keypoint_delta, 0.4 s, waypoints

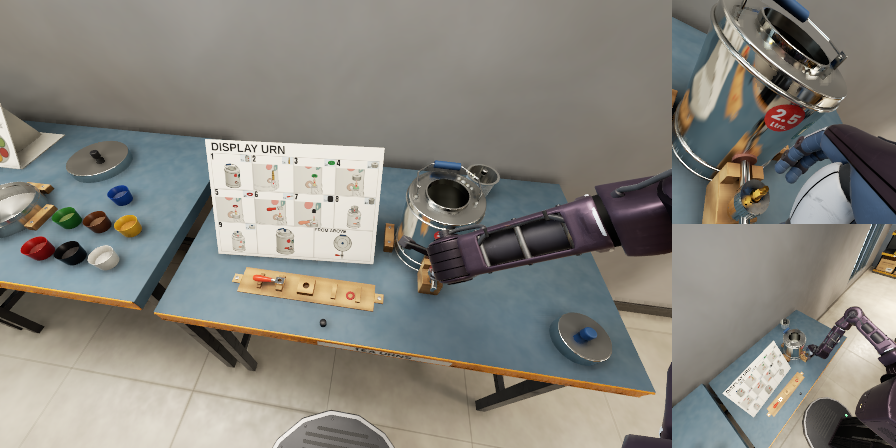R 227 545 319, -2 100 5, 69 -2 73, 47, tips 13 10 105, 20 69 106, 5 69 105, -8 34 55, -18 33 50. Base. Camera 675, 0 78 63, 100 0 0

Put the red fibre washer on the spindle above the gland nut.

R523491482484494494433497515t500500500i500500500m500500500r500500500l500500500
